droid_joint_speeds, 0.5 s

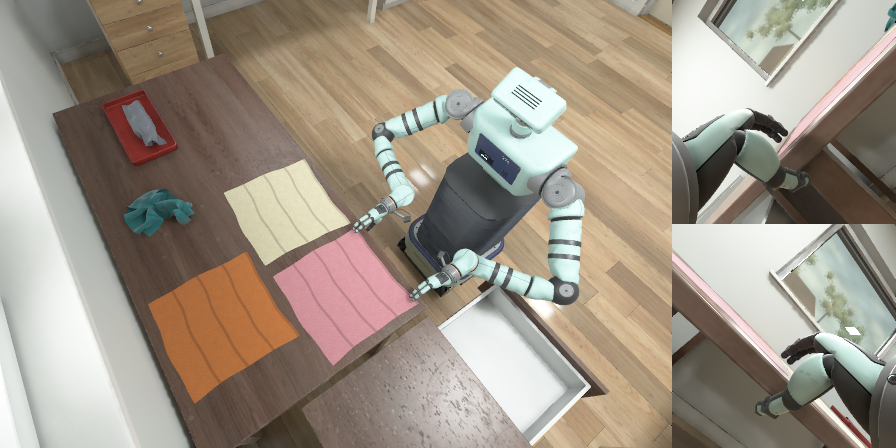R joints 62 43 -61 108 2 -87 113, 643 -100 795, 71 0 -71, 71 0 71, 66, tips 13 0 105, 18 79 105, 3 79 105. L joints 56 61 -58 115 -1 -74 115, 639 201 798, 71 0 -71, -71 1 -71, 56, tips 13 -5 104, 18 -74 105, 4 -74 105. Torso joints 122. Base. Camera 1138 344 1965, -32 -38 -87, -82 57 5

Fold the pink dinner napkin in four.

[0.01, -0.03, -0.04, -0.11, -0.06, 0.08, 0.03, 0.18, 0.000, 0.000, 0.000, 0.000, 0.000, 0.000, 0.000, 0.000, 0.000, 0.01, -0.05, -0.04, -0.11, -0.07, 0.06, 0.03, 0.30, 0.000, 0.000, 0.000, 0.000, 0.000, 0.000, 0.000, 0.000, 0.000, 0.000, 0.000, 0.000, 0.000]
